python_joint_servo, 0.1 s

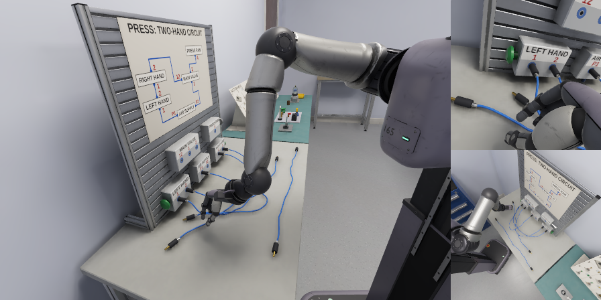R joints 111 -5 22 102 51 53 18, 538 -44 59, 44 28 -85, 54 -84 0, 7, tips 12 26 104, 14 54 105, 5 37 62, -8 34 55. Torso joints 824. Base. Camera 437 380 479, 6 -90 -44, -100 -3 -8
arm.servo_j([1.933, -0.083, 0.388, 1.772, 0.897, 0.923, 0.314])
arm.gripper.move(0.007)
arm.move_thumb(0.012, 0.026, 0.104)
arm.move_index(0.014, 0.054, 0.105)
arm.move_middle(0.005, 0.037, 0.062)
arm.move_ring(-0.008, 0.034, 0.055)
torso.move(0.824)
base.move(0.000, 0.000, 0.000)

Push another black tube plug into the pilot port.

arm.servo_j([2.046, 0.023, 0.312, 2.116, 0.635, 0.984, 0.454])
arm.gripper.move(0.011)
arm.move_thumb(0.012, 0.023, 0.104)
arm.move_index(0.012, 0.056, 0.106)
arm.move_middle(0.005, 0.037, 0.063)
